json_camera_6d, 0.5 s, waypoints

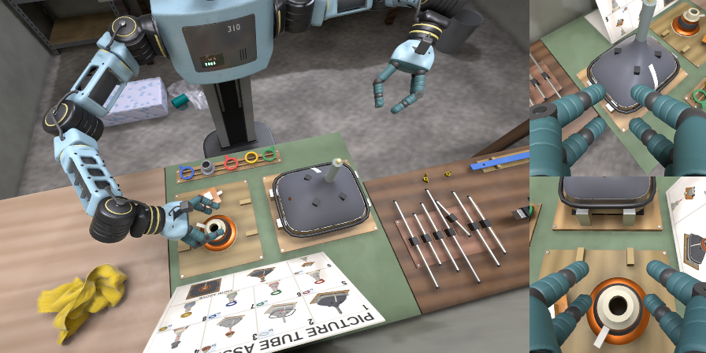R -132 114 608, 70 15 70, 24 87 -43, 51, tips 19 -34 131, 19 34 131, -19 34 131, -19 -34 131. L 292 -169 564, -32 88 36, -89 -41 22, 22, tips 19 19 131, 19 -19 131, -19 -19 131, -19 19 131. Base. Camera 723, -2 -44 -90
{"right": {"position": [-0.132, 0.114, 0.608], "rotation": [0.671, -0.467, -0.576, 0.238, 0.871, -0.429], "gripper": 0.051, "thumb": [0.019, -0.034, 0.131], "index": [0.019, 0.034, 0.131], "middle": [-0.019, 0.034, 0.131], "ring": [-0.019, -0.034, 0.131]}, "left": {"position": [0.292, -0.169, 0.564], "rotation": [-0.337, 0.252, -0.907, -0.887, -0.409, 0.215], "gripper": 0.022, "thumb": [0.019, 0.019, 0.131], "index": [0.019, -0.019, 0.131], "middle": [-0.019, -0.019, 0.131], "ring": [-0.019, 0.019, 0.131]}, "base": [0.000, 0.000, 0.000]}

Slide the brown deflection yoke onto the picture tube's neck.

{"right": {"position": [-0.131, 0.133, 0.647], "rotation": [0.671, -0.467, -0.576, 0.238, 0.871, -0.429], "gripper": 0.030, "thumb": [0.019, -0.022, 0.131], "index": [0.019, 0.022, 0.131], "middle": [-0.019, 0.022, 0.131], "ring": [-0.019, -0.022, 0.131]}, "left": {"position": [0.292, -0.169, 0.564], "rotation": [-0.336, 0.253, -0.907, -0.887, -0.409, 0.215], "gripper": 0.022, "thumb": [0.019, 0.019, 0.131], "index": [0.019, -0.019, 0.131], "middle": [-0.019, -0.019, 0.131], "ring": [-0.019, 0.019, 0.131]}, "base": [0.000, 0.000, 0.000]}
